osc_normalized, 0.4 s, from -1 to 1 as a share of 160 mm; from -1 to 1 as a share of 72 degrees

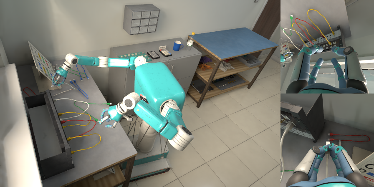R 723 -241 177, 63 36 -68, -6 -85 -52, 6, tips 0 -3 123, 6 0 124, 0 16 122, -14 0 122. L 477 298 324, 54 -21 -82, -31 86 -42, 36, tips 0 25 123, 25 0 123, 0 -25 123, -25 0 123. Base. Camera 644 985 1164, -34 -68 -66, -93 33 14

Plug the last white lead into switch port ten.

[0.078, 0.076, 0.373, 0.000, 0.000, 0.000, 1.00, 0.000, 0.000, 0.000, 0.000, 0.000, 0.000, 0.000, 0.000, 0.000, 0.000, 0.000, 0.000, 0.000, 0.000, 0.000, 0.000, 0.000, 0.000, 0.44, 0.000, 0.000, 0.000, 0.000, 0.000, 0.000, 0.000, 0.000, 0.000, 0.000, 0.000, 0.000, 0.000, 0.000, 0.000]
